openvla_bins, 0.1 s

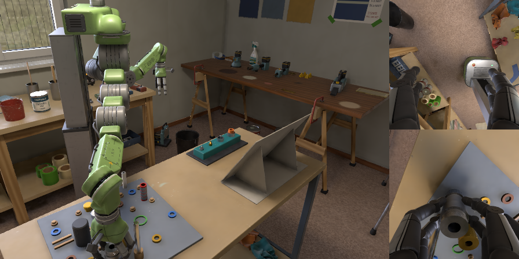R -228 359 795, -2 90 44, -97 -12 19, 27, tips 19 -21 146, 18 22 146, -18 21 146, -18 -21 146. L -221 -262 1851, -3 90 44, 25 43 -87, 126, tips 18 74 147, 18 -74 147, -18 -74 147, -18 74 147. Base. Camera 751, 2 -90 -44

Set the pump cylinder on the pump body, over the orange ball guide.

128 128 128 128 128 128 22 128 123 131 128 135 133 128 135 132 128 121 133 128 128 128 128 128 128 255 128 128 128 128 128 128 128 128 128 128 128 128 128 128 128
